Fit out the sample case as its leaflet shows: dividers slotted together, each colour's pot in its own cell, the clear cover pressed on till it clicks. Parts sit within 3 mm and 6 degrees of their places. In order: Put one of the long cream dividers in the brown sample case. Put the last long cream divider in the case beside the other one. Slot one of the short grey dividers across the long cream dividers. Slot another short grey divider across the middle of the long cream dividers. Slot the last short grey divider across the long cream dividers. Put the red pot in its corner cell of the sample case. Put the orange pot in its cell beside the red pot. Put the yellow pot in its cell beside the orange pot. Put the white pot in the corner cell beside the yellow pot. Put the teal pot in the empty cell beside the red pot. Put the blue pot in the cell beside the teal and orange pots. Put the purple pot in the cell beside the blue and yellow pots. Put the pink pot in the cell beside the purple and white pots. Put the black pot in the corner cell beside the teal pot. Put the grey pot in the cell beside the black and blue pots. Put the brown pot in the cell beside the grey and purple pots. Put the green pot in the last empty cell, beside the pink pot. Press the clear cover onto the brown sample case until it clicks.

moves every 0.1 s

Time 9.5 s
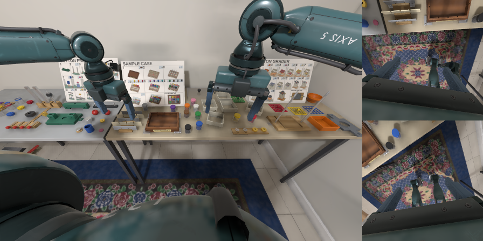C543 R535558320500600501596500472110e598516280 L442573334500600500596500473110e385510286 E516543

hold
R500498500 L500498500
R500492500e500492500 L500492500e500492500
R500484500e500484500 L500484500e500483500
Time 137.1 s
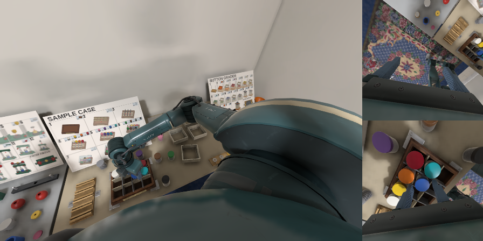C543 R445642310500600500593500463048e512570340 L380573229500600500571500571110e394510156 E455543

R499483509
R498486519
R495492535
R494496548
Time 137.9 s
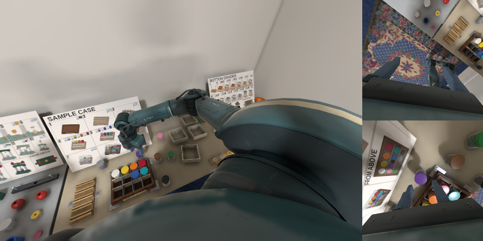C543 R442639339500600499593500463048e514564343 L380573229500600500571500571110e394510156 E455543

R498509507
R500507502
hold
R500501500
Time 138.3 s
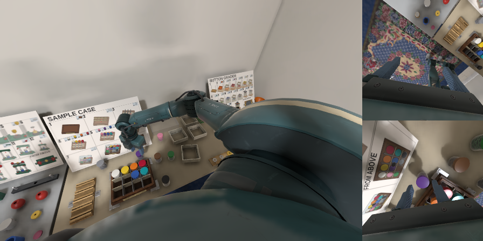C543 R442641340500600500593500463048e514565342 L380573229500600500571500571110e394510156 E455543

hold
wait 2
R500505500
R501511500
R501513500
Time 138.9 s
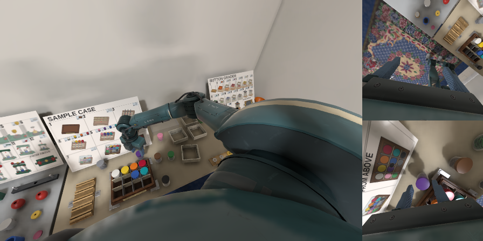C543 R442644340500600500593500463048e513566342 L380573229500600500571500571110e394510156 E455543

R500512500
R500507500
hold
R500500500
hold
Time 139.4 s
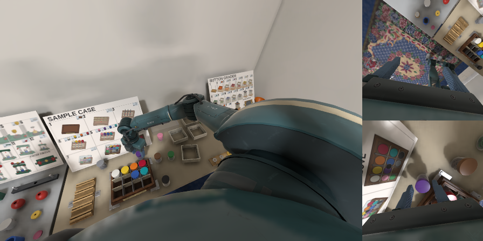C543 R442647340500600500593500463048e513568341 L380573229500600500571500571110e394510156 E455543

R500500500500500500460
R500500500500500500460
R500500500500500500460
R500500500500500500463
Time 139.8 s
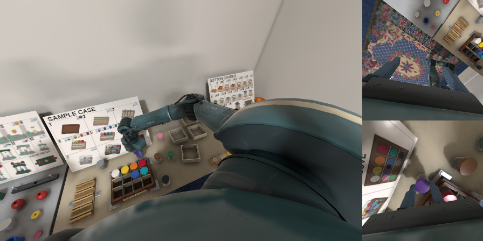C543 R442647340500600500593500463034e513568341 L380573229500600500571500571110e394510156 E455543

hold
hold
R500498500
R500490500
R500478499
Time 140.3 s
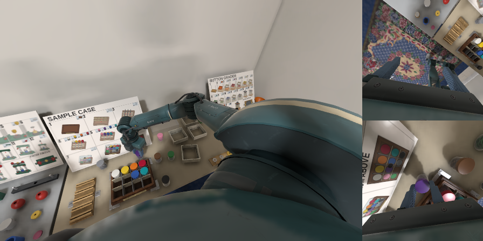C543 R442644340500600500593500463034e513567341 L380573229500600500571500571110e394510156 E455543

R499467496
R498461491
R496467479
R495478467
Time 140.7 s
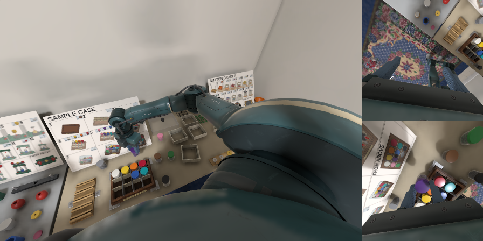C543 R441631335500600500593500463034e514561344 L380573229500600500571500571110e394510156 E455543

R492489453e484496496
R490497445
R490503446
R492507455
